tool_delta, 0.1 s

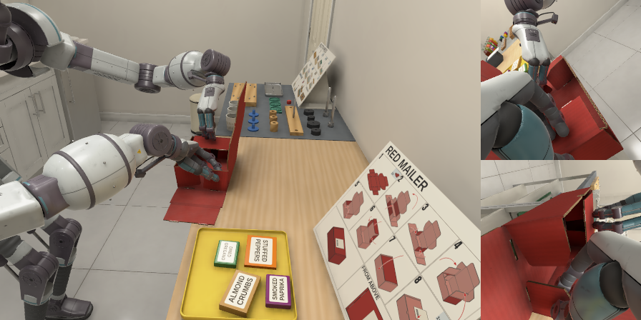R -67 538 910, 75 66 -1, -1 3 100, 0, tips 21 49 153, 30 67 154, 5 65 154. L -95 501 1138, 10 99 -4, 13 3 99, 27, tips 21 -32 153, 30 -76 152, 6 -84 155. Base. Camera 1460, 1 47 88, 100 -3 0

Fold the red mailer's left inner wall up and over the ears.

R503499506500501500500t505524490i499485493m501494497 L497503545498502499506t500500500i500489504m500500500 B500500500
